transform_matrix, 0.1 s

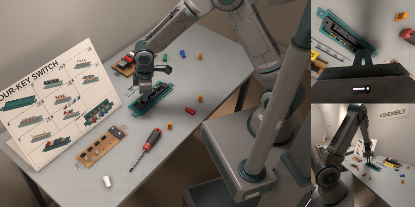R 367 371 60, -1 0 -100, -97 25 1, 9. Base. Camera -538 646 1076, 63 -22 -75, -33 -95 1
matrix: -0.254 -0.967 -0.006 0.367 -0.967 0.254 0.004 0.371 -0.002 0.006 -1.000 0.060; gripper: 0.009
base: 0.000 0.000 0.000

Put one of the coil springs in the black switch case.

matrix: -0.254 -0.967 -0.006 0.367 -0.967 0.254 0.004 0.371 -0.003 0.007 -1.000 0.054; gripper: 0.007
